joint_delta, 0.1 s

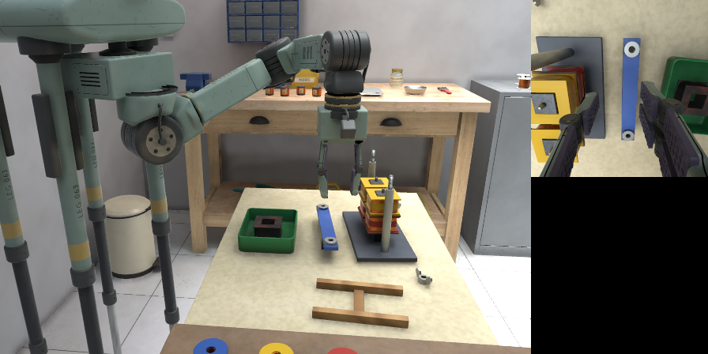R joints -61 112 76 110 64 95 13, 659 11 130, 0 0 -100, -91 -42 -1, 45. Torso joints 585. Base. Camera 886 -757 429, -42 84 -33, 90 44 -1

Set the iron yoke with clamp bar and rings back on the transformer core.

R502480527547523465467495 B500500500
